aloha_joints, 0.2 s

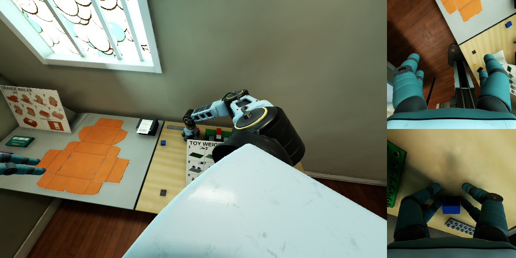R joints 37 56 -78 65 -105 48 130, 409 -427 795, 0 0 -100, 47 88 0, 38, tips 19 -27 131, 19 27 131, -19 27 131, -19 -27 131. L joints 111 42 -93 101 -73 98 -31, 458 152 1266, 0 0 -100, 0 -100 0, 112, tips 19 66 131, 19 -66 131, -19 -66 131, -19 66 131. Torso joints 872. Base. Head -52 54. Camera 99 -59 1563, 36 -46 -81, -79 -62 0
[1.939, 0.730, -1.630, 1.755, -1.266, 1.703, -0.534, 1.00, 0.019, 0.066, 0.131, 0.019, -0.066, 0.131, -0.019, -0.066, 0.131, -0.019, 0.066, 0.131, 0.650, 0.971, -1.368, 1.142, -1.831, 0.844, 2.274, 0.34, 0.019, -0.027, 0.131, 0.019, 0.027, 0.131, -0.019, 0.027, 0.131, -0.019, -0.027, 0.131, 0.872, 0.000, 0.000, 0.000, -0.906, 0.942]

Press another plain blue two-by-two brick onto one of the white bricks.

[1.939, 0.730, -1.630, 1.755, -1.266, 1.703, -0.534, 1.00, 0.019, 0.066, 0.131, 0.019, -0.066, 0.131, -0.019, -0.066, 0.131, -0.019, 0.066, 0.131, 0.651, 0.971, -1.369, 1.141, -1.831, 0.844, 2.273, 0.36, 0.019, -0.028, 0.131, 0.019, 0.028, 0.131, -0.019, 0.028, 0.131, -0.019, -0.028, 0.131, 0.872, 0.000, 0.000, 0.000, -0.904, 0.941]
